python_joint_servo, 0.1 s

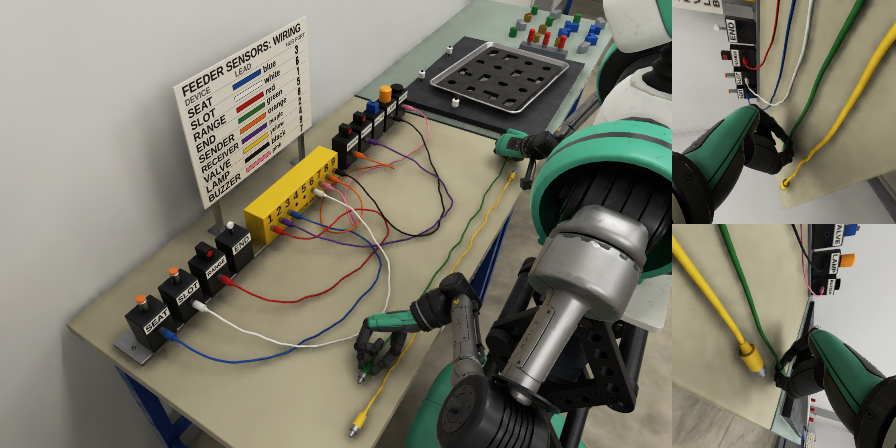R joints 16 88 -78 122 -18 -71 76, 271 -481 12, 2 -71 -70, 100 1 1, 2, tips 15 35 123, 16 61 124, 7 43 72, -10 40 64, -21 39 58. L joints 7 63 -66 128 -22 -96 60, 271 325 12, -1 71 -71, -100 -2 -1, 2, tips 15 -36 123, 15 -61 125, 7 -44 72, -10 -40 65, -21 -39 59. Torso joints 385. Base. Camera 55 764 840, 40 -61 -69, -84 -55 -1
right.servo_j([0.278, 1.544, -1.358, 2.134, -0.321, -1.234, 1.333])
right.gripper.move(0.002)
right.move_thumb(0.015, 0.035, 0.123)
right.move_index(0.016, 0.061, 0.124)
right.move_middle(0.007, 0.043, 0.072)
right.move_ring(-0.010, 0.040, 0.064)
right.move_little(-0.021, 0.039, 0.058)
left.servo_j([0.119, 1.102, -1.158, 2.229, -0.385, -1.675, 1.048])
left.gripper.move(0.002)
left.move_thumb(0.015, -0.036, 0.123)
left.move_index(0.015, -0.061, 0.125)
left.move_middle(0.007, -0.044, 0.072)
left.move_ring(-0.010, -0.040, 0.065)
left.move_little(-0.021, -0.039, 0.059)
torso.move(0.385)
base.move(0.000, 0.000, 0.000)

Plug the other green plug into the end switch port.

right.servo_j([0.278, 1.550, -1.358, 2.141, -0.316, -1.232, 1.332])
right.gripper.move(0.000)
right.move_thumb(0.017, 0.049, 0.118)
right.move_index(0.018, 0.046, 0.119)
right.move_middle(0.007, 0.043, 0.069)
right.move_ring(-0.010, 0.040, 0.061)
right.move_little(-0.020, 0.039, 0.055)
left.servo_j([0.117, 1.105, -1.159, 2.232, -0.377, -1.672, 1.047])
left.gripper.move(0.000)
left.move_thumb(0.016, -0.049, 0.119)
left.move_index(0.018, -0.044, 0.119)
left.move_middle(0.007, -0.044, 0.069)
left.move_ring(-0.010, -0.040, 0.062)
left.move_little(-0.020, -0.039, 0.057)
